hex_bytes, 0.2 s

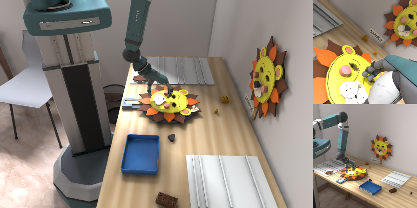R 13 625 861, 1 100 1, 99 -1 -15, 74, tips 15 2 125, 23 91 126, 6 91 125. Base. Camera 695, 0 62 78, 100 0 0

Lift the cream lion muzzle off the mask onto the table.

7FE81385C8008008003A4800800800800800800800800800800800800
